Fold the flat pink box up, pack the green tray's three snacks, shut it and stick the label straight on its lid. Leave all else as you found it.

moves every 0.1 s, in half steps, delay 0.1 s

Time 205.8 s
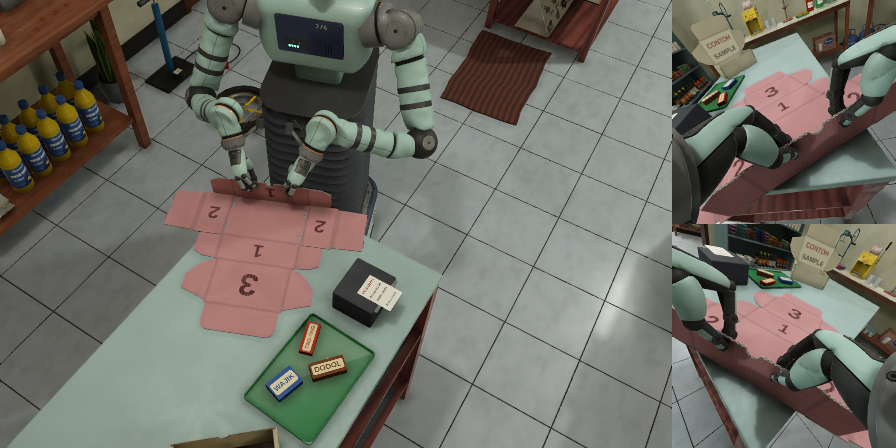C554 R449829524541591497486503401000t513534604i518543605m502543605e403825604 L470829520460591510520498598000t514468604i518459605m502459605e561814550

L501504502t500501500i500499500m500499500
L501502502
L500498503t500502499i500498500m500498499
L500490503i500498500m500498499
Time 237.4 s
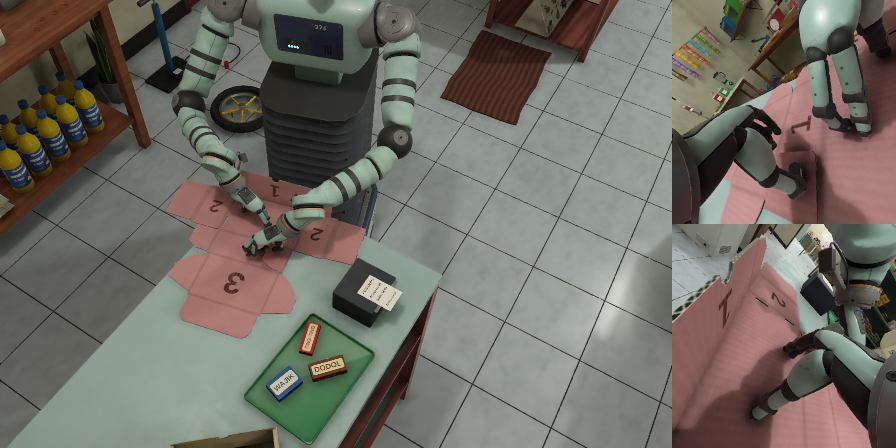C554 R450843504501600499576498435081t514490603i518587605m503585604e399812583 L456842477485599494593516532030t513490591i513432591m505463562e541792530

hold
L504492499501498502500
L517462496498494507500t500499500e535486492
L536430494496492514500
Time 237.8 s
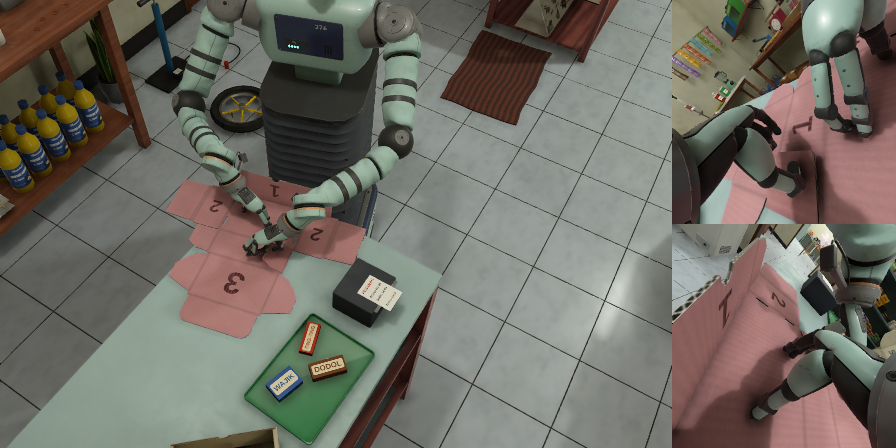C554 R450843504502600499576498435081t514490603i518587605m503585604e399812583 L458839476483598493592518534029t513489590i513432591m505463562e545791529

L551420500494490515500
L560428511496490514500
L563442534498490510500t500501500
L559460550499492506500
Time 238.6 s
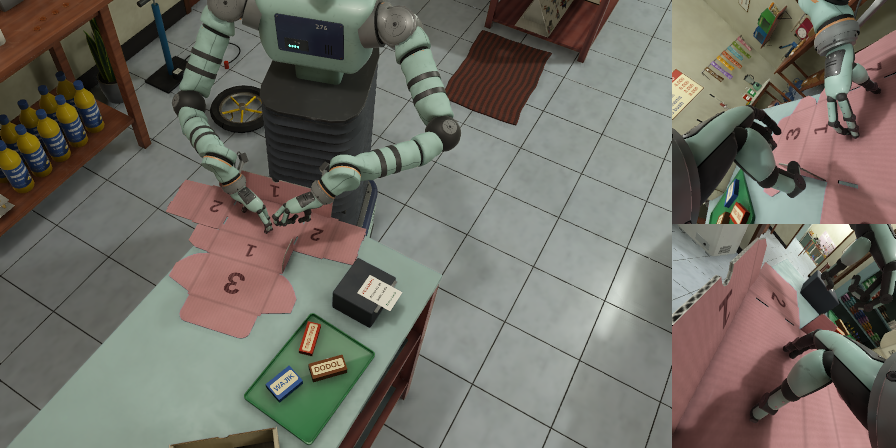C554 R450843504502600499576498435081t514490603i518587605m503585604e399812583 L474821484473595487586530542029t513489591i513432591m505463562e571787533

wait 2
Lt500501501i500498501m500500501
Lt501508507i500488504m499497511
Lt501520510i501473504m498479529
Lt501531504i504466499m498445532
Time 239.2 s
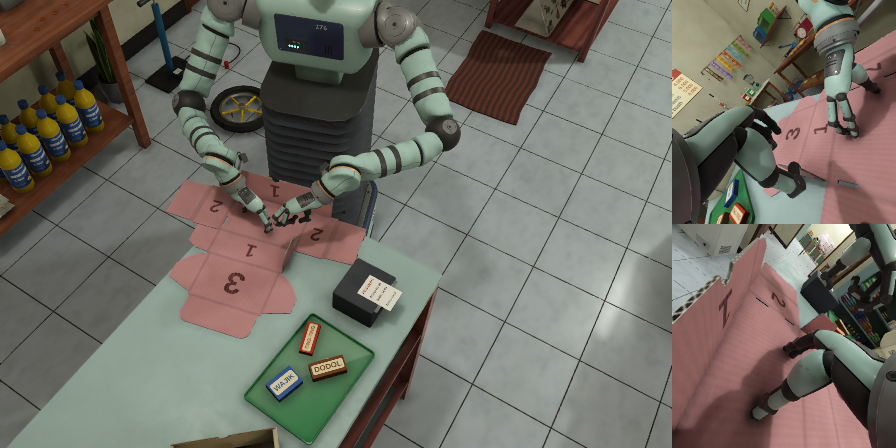C554 R450843504501600499576498435081t514490603i518587605m503585604e399812583 L474821484473596487586530542037t513494595i513425594m504463569e571787533

Lt499534492i505471495m499432518
Li504483494m500449502
Lt499513491m501475494
Lm500489495
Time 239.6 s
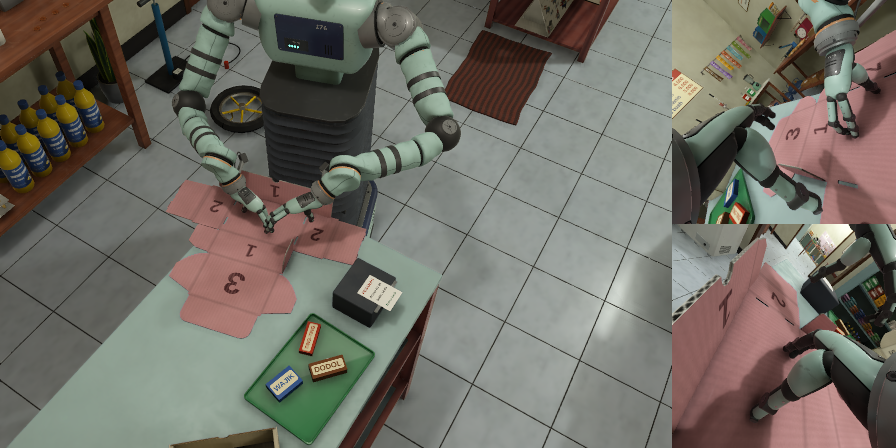C554 R450843504501600499576498435081t514490603i518587605m503585604e399812583 L474821484473596487586530542081t513529592i518391590m503395594e571787533

hold
L510500512t500494505i500505505m500505505
R498518501 L529502536t500488509i500511509m500512509
L543502553498500501500i500512509m500513509
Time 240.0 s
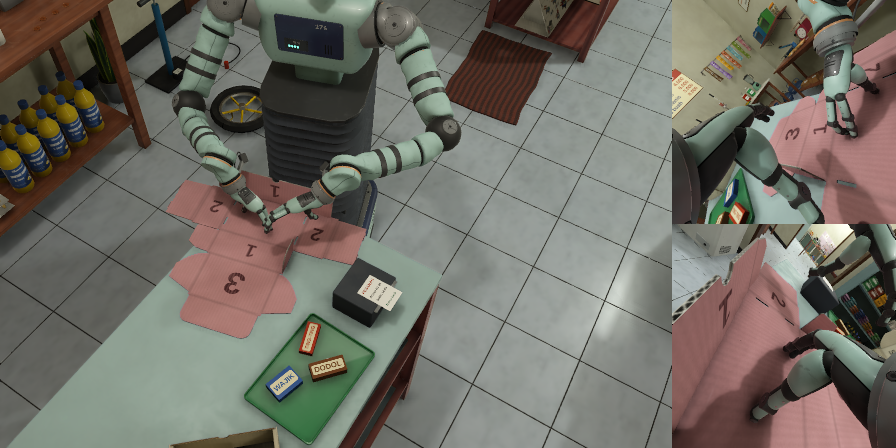C554 R450843504502600498576498435081t514490603i518587605m503585604e399812583 L477821487474596487586530542081t513526594i518394594m503396597e575788535

R500520503 L547502557t500492505i500514509m500513508
L544502557498500501500t500496503i500514508m500513506
L542502558t500497502i500513506m500513504
L544504557t500496502i500513503m500512501
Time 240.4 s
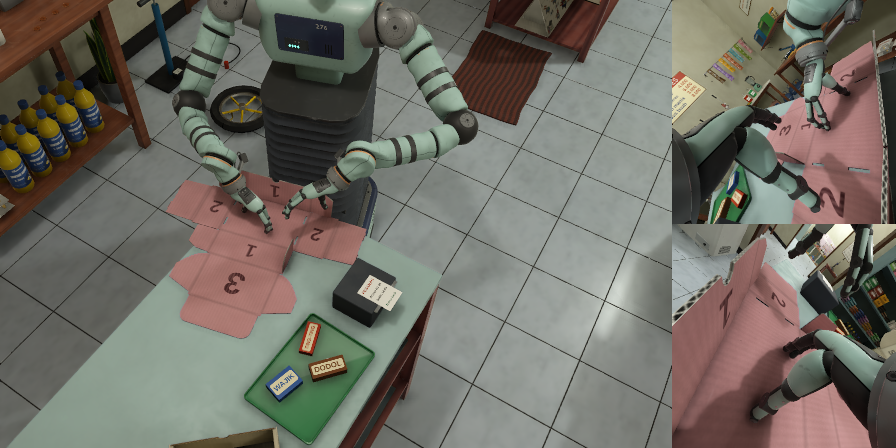C554 R450843504502600498576498435081t514490603i518587605m503585604e399812583 L486821499473595485585531542081t513518599i518409603m503410605e587789543

L544504557500500500500t500494503i500507501m500505500
L544502557498500501500t500492504i500504500m500504500
L543502556t500490503
L544502557t500495501i500502500
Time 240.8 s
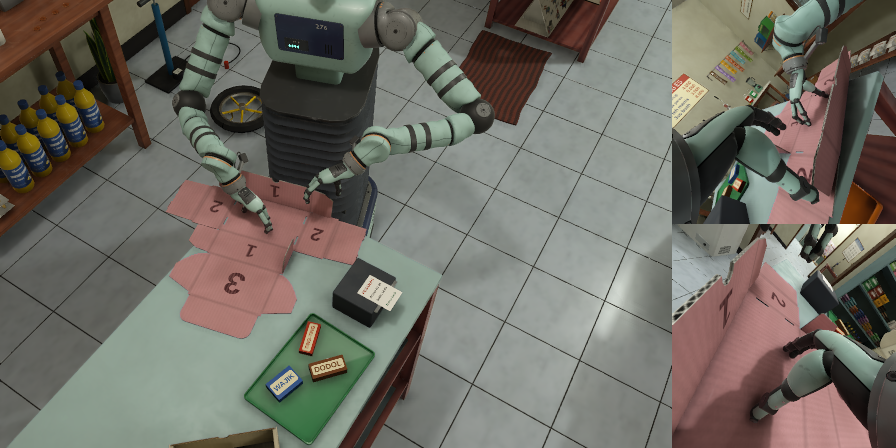C554 R450843504502600498576498435081t514490603i518587605m503586604e399812583 L496822512472595483585532541081t513512603i518419605m503418605e599787553

L544502557500500500500t500485503i500510501m500506500
L539514548t500496501i500499500m500500499
L529532536500502500500t500497500i500497500m500499500
L518550522t500496500i500501500m500501500
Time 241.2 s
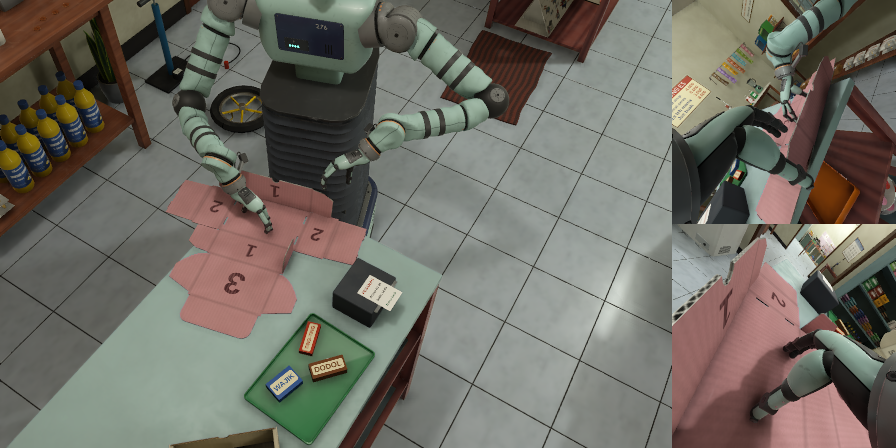C554 R450843504501600498576498435081t514490603i518587605m503586603e399812583 L505825523472594483585533541066t513501606i518422606m503421605e607785564

L508564507500500500500t500501499i500498499m500499500
L501554486m500499500
L502526465
L498502450503500497500i500499500
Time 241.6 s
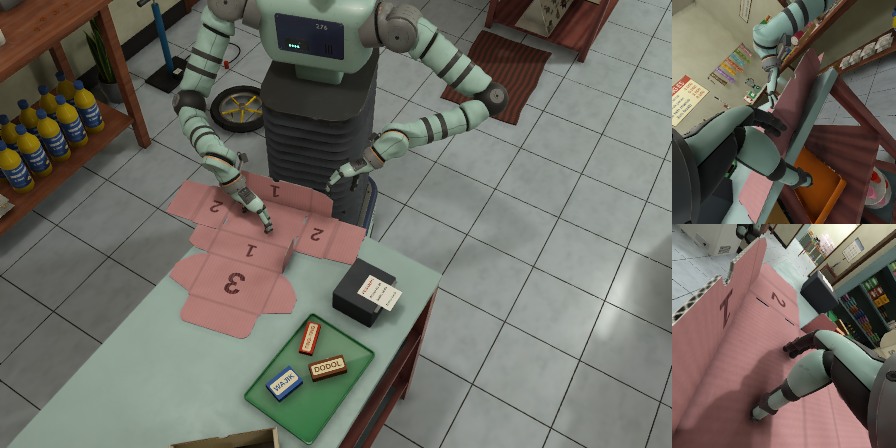C554 R450843504501600498576498435081t514490603i518587605m503586603e399812583 L507836523471594483585533541069t513501605i518420605m503420605e606789566

L486490444507498497500
L473486447512496496500m500499500
L466490458513496497500
L462494469515494496500
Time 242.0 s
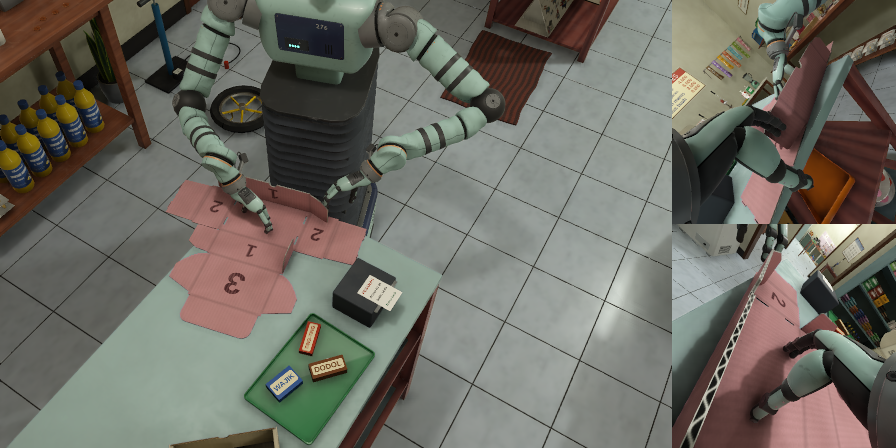C554 R450843504501600498576498435081t514490603i518587605m503585603e399812583 L504835512474596489585529544070t513502604i518419605m504421605e600787554

L460496479515494493500
L457498488514492491500m499496500
L456496500510492490500m499496500
L458496511507492489500i500497500m500499500
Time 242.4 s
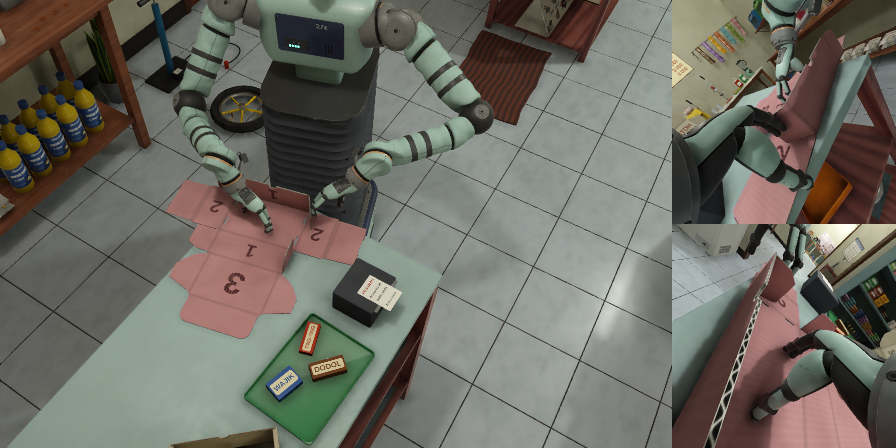C554 R450843504501600498576498435081t514490603i518587605m503585603e399812583 L494835509480598498584518552070t513502604i517422606m503418605e591790547

L460494524505490491500i500496500m500501500
L465494533504492492500
L471498537501494494500i501497499
L476502537499496496500
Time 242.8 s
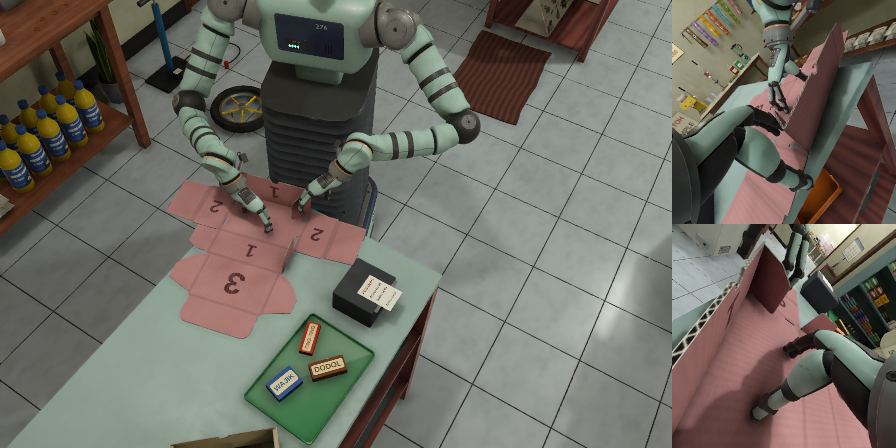C554 R450843504502600498576498435081t514490603i518587605m503585603e399812583 L487834514486599500581512557071t513502604i517419606m503419605e584795544

L482508538497498497500
L489508527497500497500i501500500
hold
L500500503
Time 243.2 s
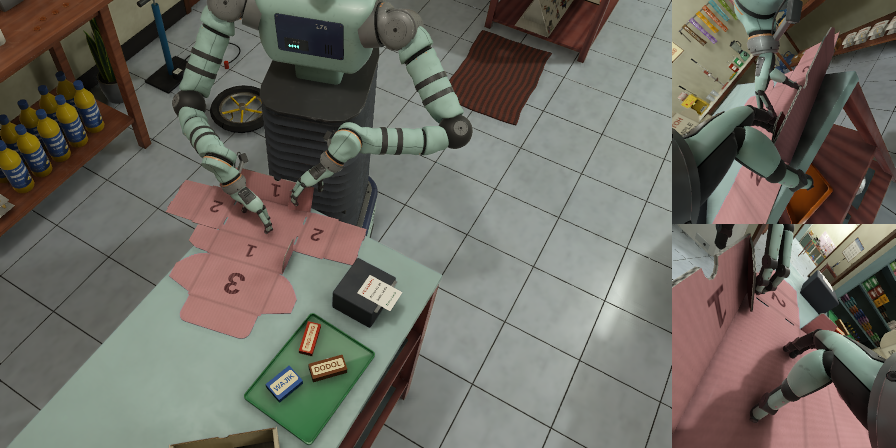C554 R450843504501600498576498435081t514490603i518587605m503586603e399812583 L484836521488599498581511558072t513502604i518417605m503419605e581799545

Li501501500
Li501502500
L499498498
Li500502501
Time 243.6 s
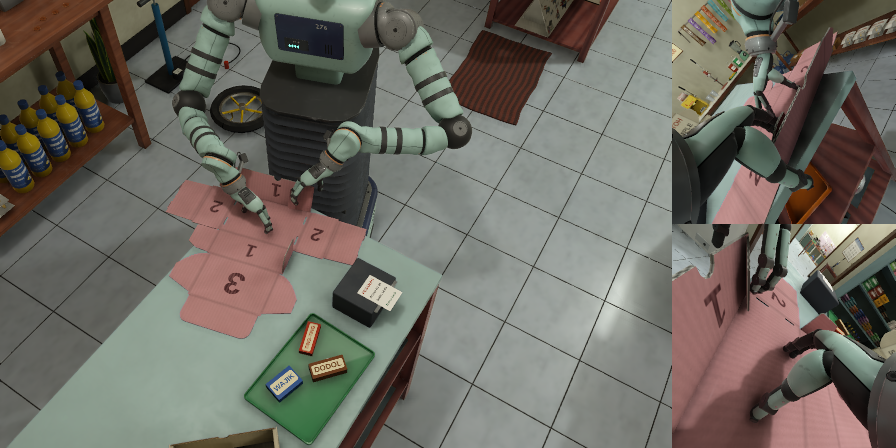C554 R450843504501600498576498435081t514490603i518587605m503586603e399812583 L484836521488599498581511558071t513502604i518418605m503419605e582799545

L499500498
L499500498
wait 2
L516486469501502504500
L533472440502506509500t500498500i500499500m500502500
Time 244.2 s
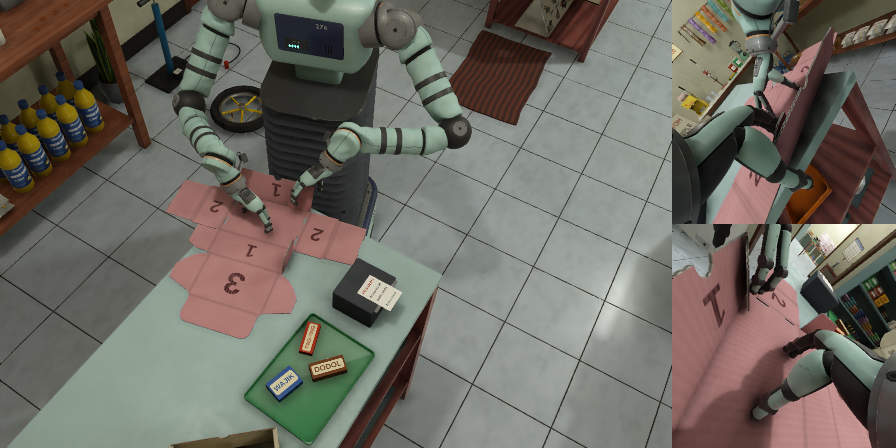C554 R450843504502600498576498435081t514490604i518587605m503586603e399812583 L485835518487599498581512558071t513502604i518419606m503419605e583797545

L548464438499510511500t500494501i500502500
L553456452493512513500t500486501i499508501m500504500
L547448469487508513500t501475500i499516501m500508500
L540446483483500514500t500499499i500501499m500504500
